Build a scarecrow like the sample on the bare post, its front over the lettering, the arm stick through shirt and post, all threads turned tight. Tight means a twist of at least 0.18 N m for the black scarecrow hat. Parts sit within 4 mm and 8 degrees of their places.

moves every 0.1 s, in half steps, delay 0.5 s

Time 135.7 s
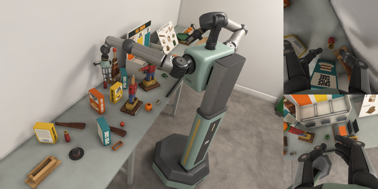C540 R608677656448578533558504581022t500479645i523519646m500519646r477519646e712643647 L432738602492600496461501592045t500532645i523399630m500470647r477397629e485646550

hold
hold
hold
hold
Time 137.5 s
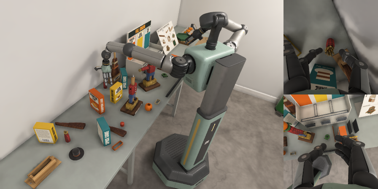C540 R608677656448578533558504581022t500479645i523519646m500519646r477519646e712643647 L433755604493600496458500591039t500530645i523399630m500473647r477397629e487657554

Lt500485494i500503502m500524490r500504503
L501498497t500479491i500506505m500532485r500506505
Lt500480492i500506505m500528487r500506505
Lt500481493i500505503m500527488r500506505
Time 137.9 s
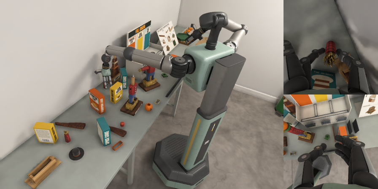C540 R608677656448578533558504581022t500479645i523519646m500519646r477519646e712643647 L433758603492600496458500591028t500523645i523399630m500478647r477397629e487661555

R498498501496502500500 L503494498t500482493i500504503r500506505
R482496513480516502500e480484514 L502474496504496495500m500526489r500507505
R464494526462530506500e466468517 L502448496509490488500t500483494i500505503r500506504
R453496534452540505500e454456520 L507422496519482473500i500502501
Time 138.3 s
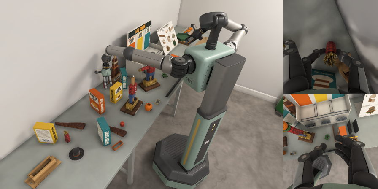C540 R608677656448578533558504581022t500479645i523519646m500519646r477519646e712643647 L433758603492600496458500591023t500522644i523406637m500481646r477402633e487661555

R450500538446548503500e447446517 L519404496530472460500r500504503
R452504537447552501500e444440512 L530396496532466451500i500502501r500504503e485460467
R453510534451554499500e440438507 L544394495532466447500i500504502m500525490e484458456
R457518534453556495500e433450511 L560400495530468443500i500505503r500499499e480466442
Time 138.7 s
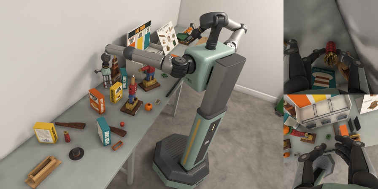C540 R604677659449582527566517573022t500479645i523519646m500519646r477519646e708640648 L433753603496600499455499589023t500521644i523410640m500480646r477410639e486659553

R460526535456558491500e426474520 L570408497528470440500e475476425
R460536530459560489500e421486523 L581418499525472439500t500484494i500504502m500525490e476492407
R461542529461562488500e419488519 L591428501524476438500t500485494i500502501m500524490e477520397
R463546528464564486500e418496518 L596436502524480433500e481548400
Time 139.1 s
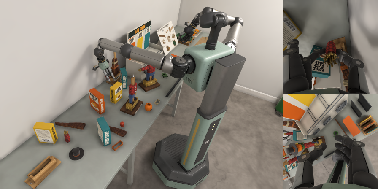C540 R592679668457590509588539526022t500479645i523519646m500519646r477519646e697627651 L441729604530591528433500574023t500521644i523415642m500480646r477414642e482650544

R465552527469564483500e416506519 L600446502523484431500t500485495i500501500m500523491e490570399
R467556524474560483500e419504512 L594456503521492437500e497574419
R473554521479554484500e429506509 L583464503518498443500e505568437
R477558520481558483500e430520511 L575470502515504450500i500503501
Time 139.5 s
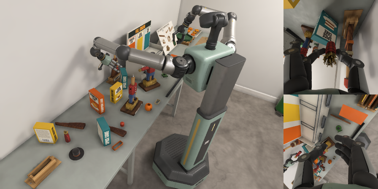C540 R583687675467594497591531472022t500479645i523519646m500519646r477519646e681622655 L458711605558564551424519562023t500521644i523418644m500480646r477416643e477648522

R475568521482564481500 L566470501513510455500
R475576521485568479500 L545476502509510467500t500486495m500522491
R474580520490570478500e420536502 L520490502504506484500
R478580518493570481500e425532498 L507496500
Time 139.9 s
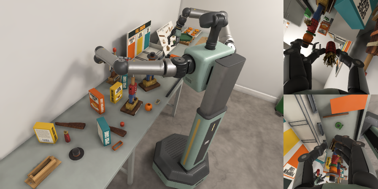C540 R576699680477597491572511431022t500479645i523519646m500519646r477519646e664623657 L477702606575526561435542563023t500521644i523420644m500480646r477416643e477662503

R480576514498570480500
R485574511501572481500
R489570509504572484500
R492562507508568486500
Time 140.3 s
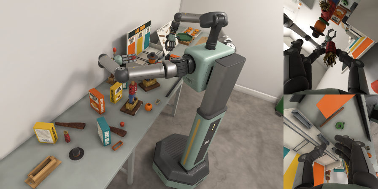C540 R571714684486598489535495406022t500479645i523519646m500519646r477519646e647631659 L484697607582508557447550569023t500521644i523422645m500480646r477416643e478670501

R497550502510560490500
R499530498509544492500e475518493
R501512497e483504494
R503500498e491498496
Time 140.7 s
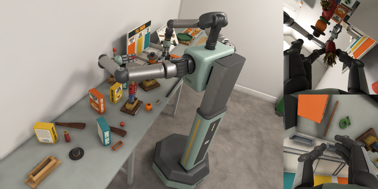C540 R567731687495600494481493402022t500479645i523519646m500519646r477519646e635640658 L484697607582507557447550569023t500521644i523422645m500480646r477416643e478670501

R504498500500500500500
hold
hold
hold
